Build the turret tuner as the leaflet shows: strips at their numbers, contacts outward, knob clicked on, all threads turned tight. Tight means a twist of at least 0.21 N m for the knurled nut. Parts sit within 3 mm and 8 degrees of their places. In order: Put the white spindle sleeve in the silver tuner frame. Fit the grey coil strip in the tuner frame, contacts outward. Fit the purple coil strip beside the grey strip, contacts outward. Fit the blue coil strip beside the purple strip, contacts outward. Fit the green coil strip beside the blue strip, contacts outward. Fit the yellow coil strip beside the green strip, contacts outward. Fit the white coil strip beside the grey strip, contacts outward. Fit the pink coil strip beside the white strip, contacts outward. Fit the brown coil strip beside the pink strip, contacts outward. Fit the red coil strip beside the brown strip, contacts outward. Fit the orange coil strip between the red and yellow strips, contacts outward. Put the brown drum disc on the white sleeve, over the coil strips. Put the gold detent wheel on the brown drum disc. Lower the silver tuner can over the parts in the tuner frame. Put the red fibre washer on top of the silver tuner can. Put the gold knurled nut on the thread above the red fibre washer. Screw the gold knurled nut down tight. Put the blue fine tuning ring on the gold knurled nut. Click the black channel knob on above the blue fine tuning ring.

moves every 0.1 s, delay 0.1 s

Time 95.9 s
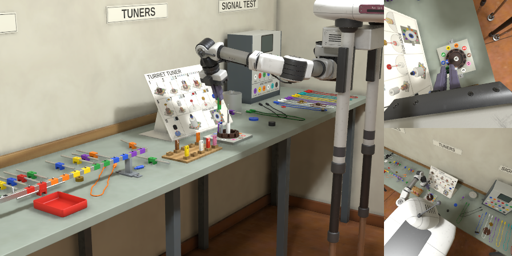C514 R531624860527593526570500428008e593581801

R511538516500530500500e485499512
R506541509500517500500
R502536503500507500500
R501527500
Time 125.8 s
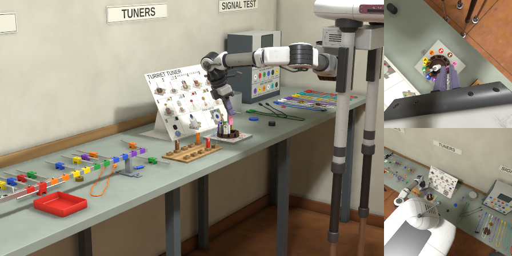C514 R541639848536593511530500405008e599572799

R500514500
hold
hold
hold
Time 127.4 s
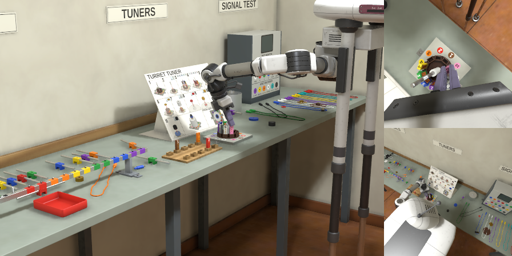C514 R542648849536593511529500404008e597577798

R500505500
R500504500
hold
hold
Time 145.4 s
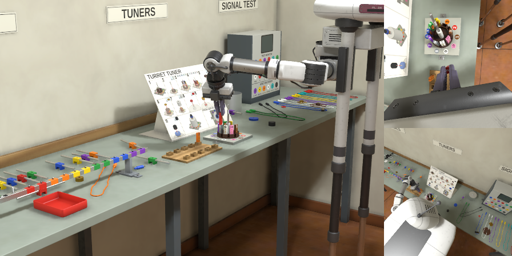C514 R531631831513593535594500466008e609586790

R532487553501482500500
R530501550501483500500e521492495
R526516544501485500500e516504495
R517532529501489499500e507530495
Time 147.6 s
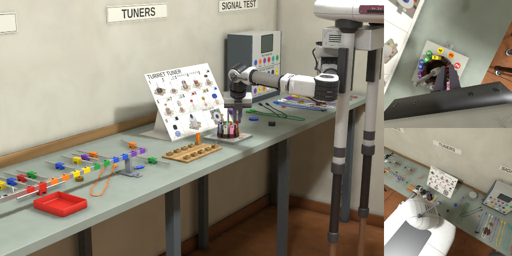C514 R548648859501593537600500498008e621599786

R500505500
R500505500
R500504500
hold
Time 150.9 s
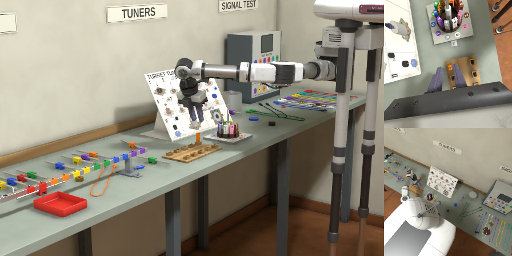C514 R507641829522593531580500440025e584588807

R499514500
hold
R500501500
hold
hold
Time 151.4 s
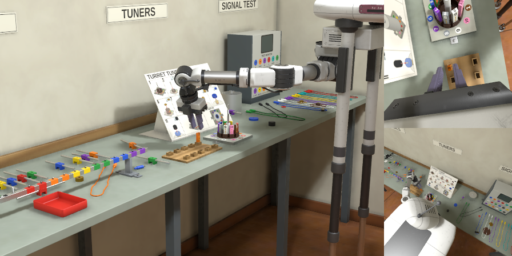C514 R507646829522593530580500440025e584592807

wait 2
R501507500500500500495
R502514500500499500500
R502516500
R501513500
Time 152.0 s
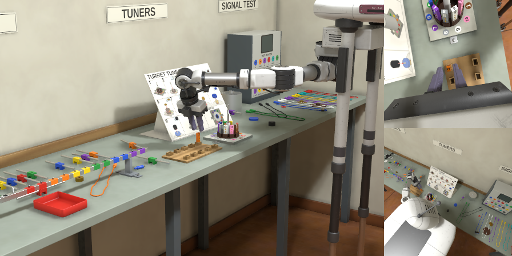C514 R508649829522593530581500441025e585593806

R500508500
hold
hold
R500499500500500500487
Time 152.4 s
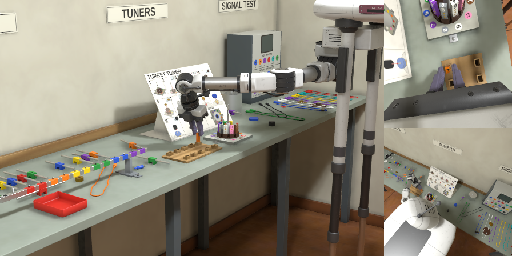C514 R508653829522593530581500441020e585595806

hold
hold
hold
R500500500500500500497
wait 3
Re499512501
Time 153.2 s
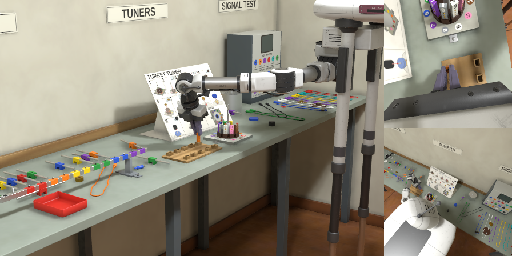C514 R508652829522593530581500441008e585595806

Re500520501
Re499521502
R500498500e499519503
R500484500e499500501
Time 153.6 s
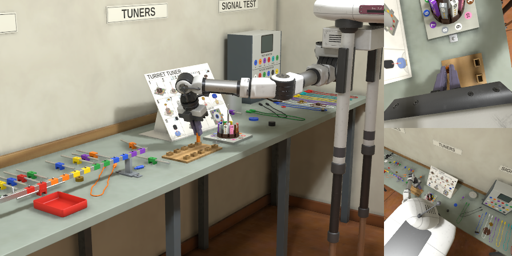C514 R508652829522593530581500441008e585601806

R502470501500499500500
R505453504500496500500
R510444509500491500500
R518443517500484500500
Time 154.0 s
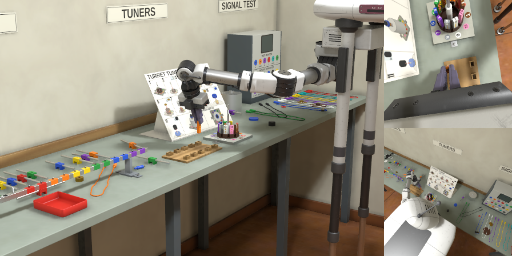C514 R509638830520593531583500445008e585598806

R526448524500477499500
R532456530500471499500
R536463534501466499500
R539471537501463499500
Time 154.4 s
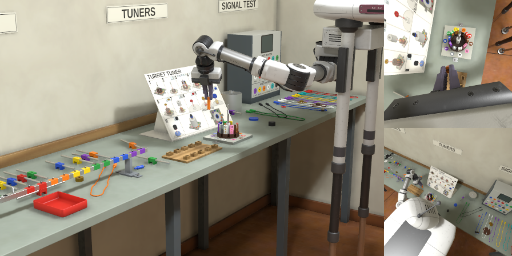C514 R520617840508593536597500477008e596590798

R541477539501462500500
R541488540501461500500
R539502538501463499500
R531522531501470499500e531489491
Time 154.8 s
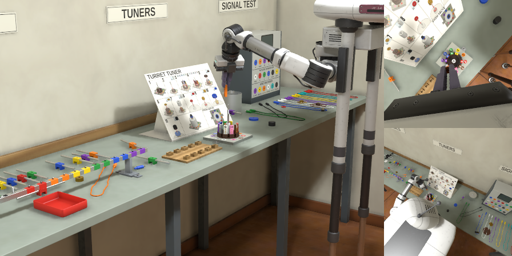C514 R537609856487593535595501532008e613586789

R522540522501479500500e521509493
R513550512501488500500e509536495
R505553505501495500500e502552499
R501550501e500557503
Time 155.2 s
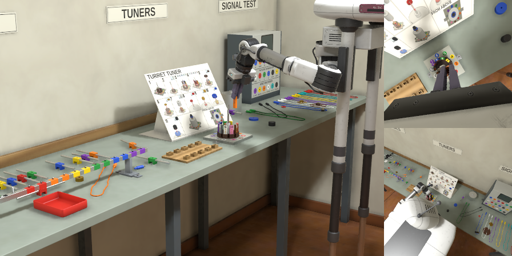C514 R546626864479593531583500556008e621590786

R500546500e501557506
R500536500500500500500e501549509
R501527500e502539509
R500514500e501522506
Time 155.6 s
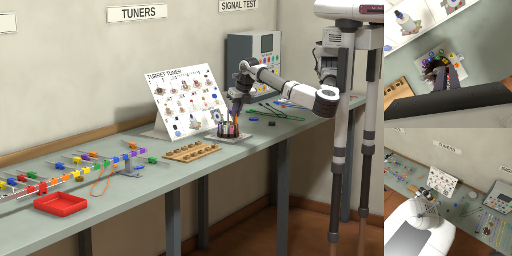C514 R546643864479593531582500557008e622613788

Re500507502
R500500500
hold
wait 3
Re499505502
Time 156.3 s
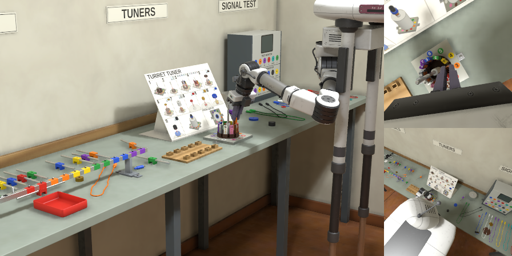C514 R546645864478593531582500557008e623619789

Re498514505
Re497521508
Re495523510
R500501499
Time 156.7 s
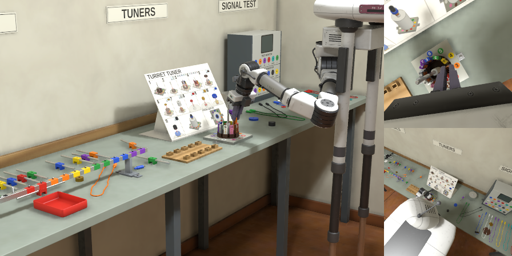C514 R546645864478593531582500557008e622624791

R500502499
R500503500
R500505500
R500505500
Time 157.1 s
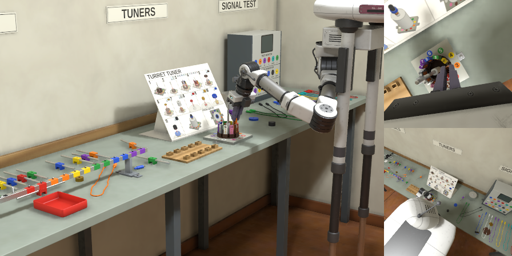C514 R546646864478593531582500557008e622628793

R500505500
R500505500e500509505
R500505500e500513506
R500505500e500510505
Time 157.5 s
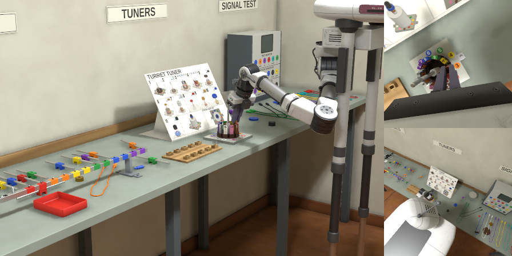C514 R546648864478593531582500557008e622630794

R500505500e501505503
hold
hold
hold
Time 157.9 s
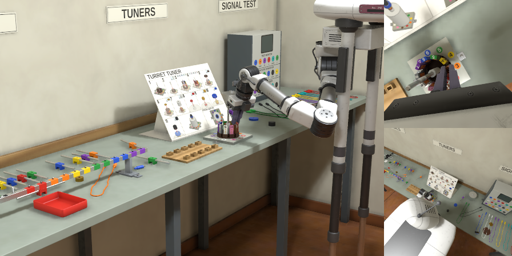C514 R546650864478593531582500557008e623633795

R500500500500500500509
hold
hold
hold
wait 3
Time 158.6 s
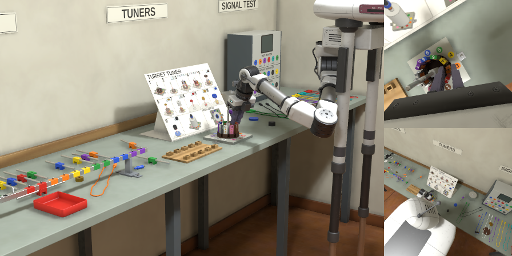C514 R546650864478593531582500557017e623633795

hold
R500485501
R499470505
R494467521499499499500
R489475538499499499503
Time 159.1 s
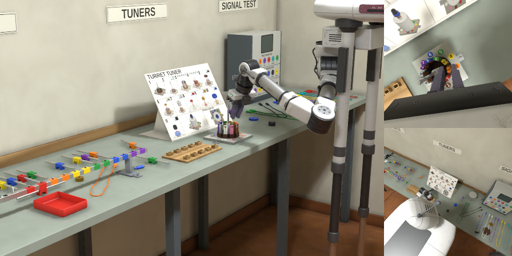C514 R546642866478593531582500557017e620629794

R487487553499498499500
R488496561498498499504
R494501565498498498500e444487531
R500502565498498498505e447490537
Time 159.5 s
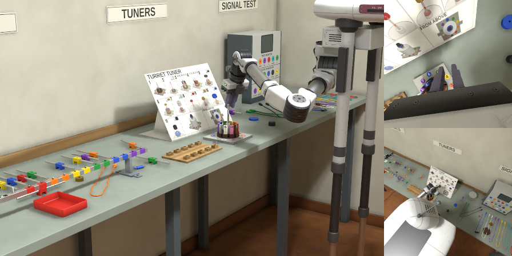C514 R541637889480594527581500559021e598620801

R507502564498497498500e451491541
R513502563498497499500
R520502562498497499500
R525502560498497498504
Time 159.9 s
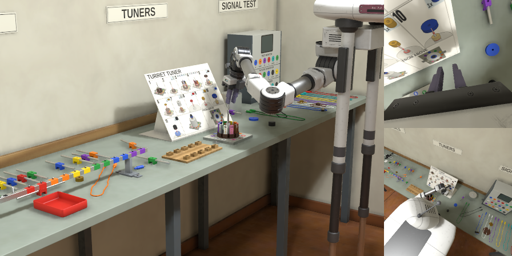C514 R545638916481595523578500562023e577615818

R531502557497497497500e466485550
R535502555497497497500e469474551
R539502553498497498500
R542502550498497498504
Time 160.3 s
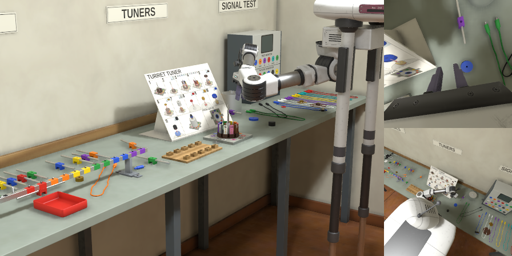C514 R559639940484597518575500566027e563608840

R545502548498497497500
R547502546497497497500e487478559
R549502544498497497500e493476562
R550502542498497498504
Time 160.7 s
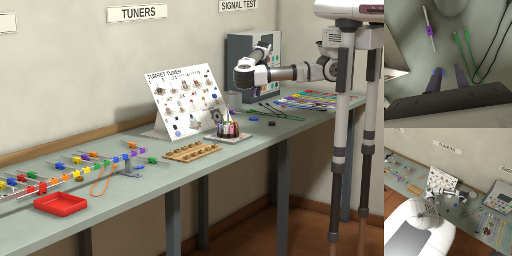C514 R578640960486598514572500569031e556601865

R552502540498497497500
R553502538498497497500
R555502537498497497500
R555502536498498497504
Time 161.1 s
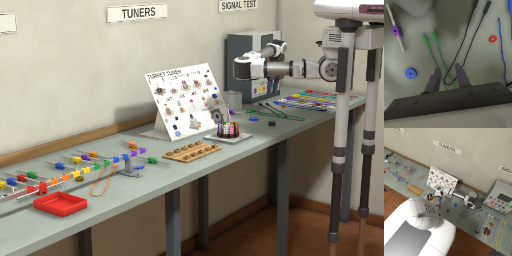C514 R601641976490599510569500572035e557596892

R555502536498498497500e523502560
R555502536498497497500
R556502536498497497500
R555502536498497497504
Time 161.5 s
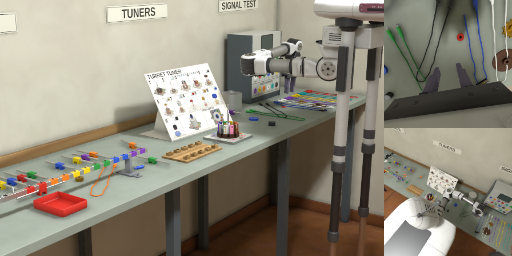C514 R624642991493600505566500575039e567595918

R555501536498497497500
R555502536499497497500
R555503536499498497500e545504542
R553505535499498497503
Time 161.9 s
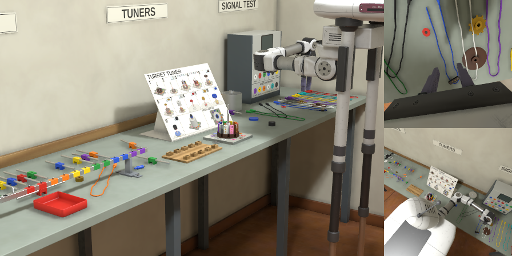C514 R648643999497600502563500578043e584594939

R544517529499498497500
R531530521499498498500
R516533512
R505527505
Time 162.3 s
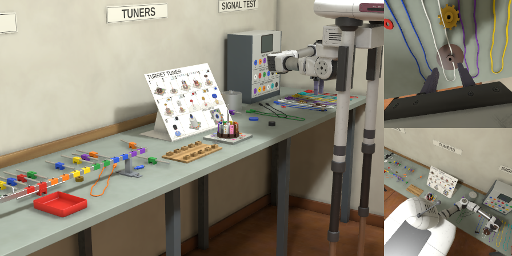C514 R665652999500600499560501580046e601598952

R500514501
R499505500
hold
hold
hold
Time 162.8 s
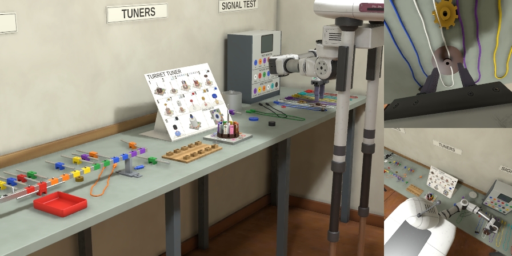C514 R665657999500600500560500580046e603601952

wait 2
R498508501500500500489
R496516502500500500488
R497518502
R499515501
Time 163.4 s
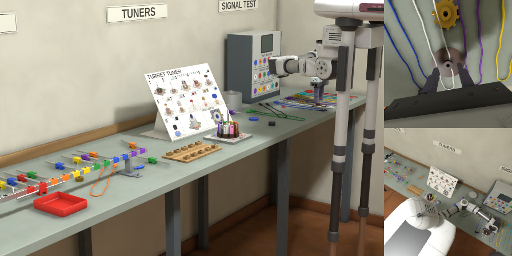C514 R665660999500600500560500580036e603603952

R500509500
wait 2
R500500500500500500484
hold
R500499500
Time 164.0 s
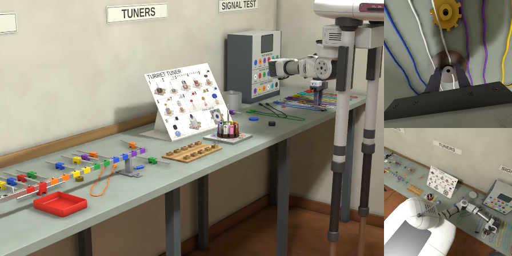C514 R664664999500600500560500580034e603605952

hold
hold
R500500500
R500500500500500500493
R500500500500500500504
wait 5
R500491500
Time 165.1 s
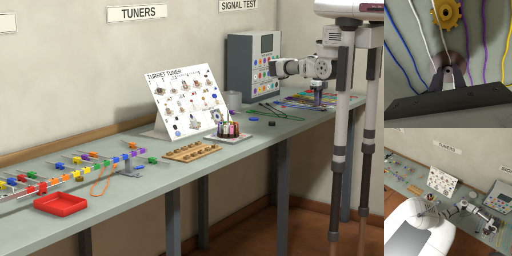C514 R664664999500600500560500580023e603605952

R500483500
R500479500
R500481500
R500488500
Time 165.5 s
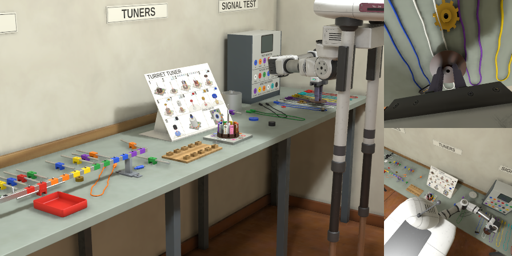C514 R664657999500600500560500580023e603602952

R500495500
hold
hold
R499486499
R496471496
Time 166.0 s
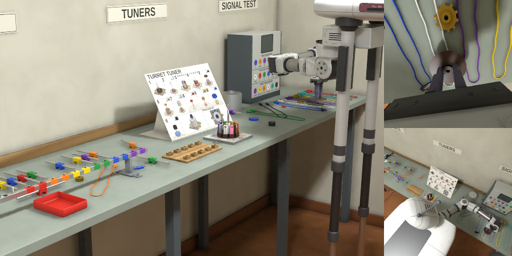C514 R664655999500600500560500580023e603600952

R487463488
R476466479
R464475469
R457485461
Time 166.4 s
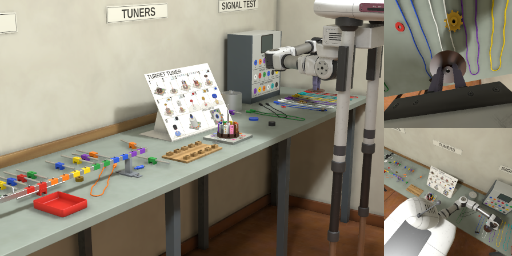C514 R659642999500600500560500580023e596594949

R454490458
R453492457
R454492455
R454492454e463487447
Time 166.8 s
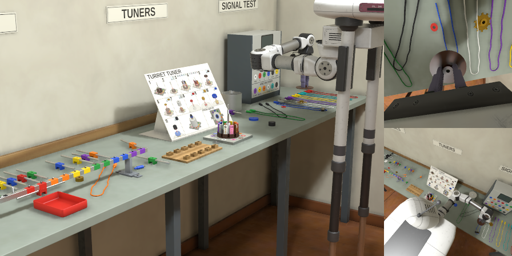C514 R640636996500600500560500580023e578592933

R455491454e467474443
R456491454e471476439
R457492453
R457492453
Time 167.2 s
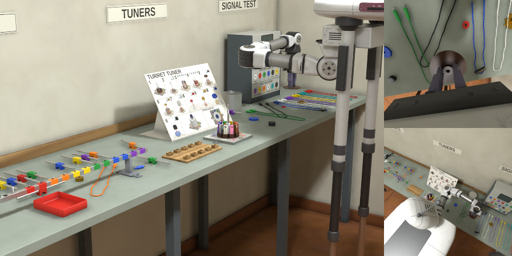C514 R621633977500600500560500580023e563585909

R458492452
R459491452e491487431
R460491451e497485429
R460491450
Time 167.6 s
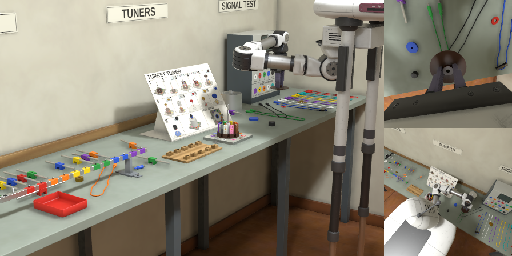C514 R603629958501600500560499580023e556583882

R461492450e508496432
R462492450e515487432
R463491449
R464491449e523498437
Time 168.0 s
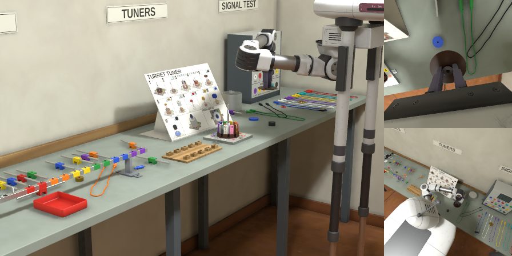C514 R586625937501600500560500580023e559579852

R464491448e530490439
R465491448e532493444
R466491447e535493449
R466492447e537490455
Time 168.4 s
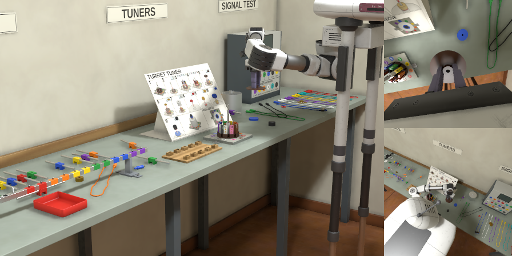C514 R571621915501600500560500580023e570577826

R467491446e537492460
R469491446e539487465
R469491446500500501500e537489471
R470491445e532497476
